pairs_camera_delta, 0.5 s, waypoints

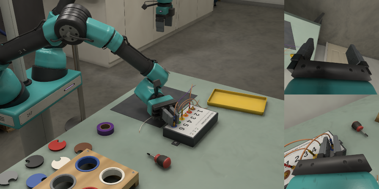R 108 84 1159, 47 51 -72, -88 24 -40, 13. L 110 -339 1659, 2 88 47, 43 -43 79, 94. Camera 684, -2 -88 -47

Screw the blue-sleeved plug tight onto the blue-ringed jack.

R: position x=-1 y=+2 z=-3 rotation rx=-1.0 ry=-34.8 rz=-18.8 | L: position x=+0 y=+0 z=+0 rotation rx=+0.0 ry=-0.1 rz=+0.0
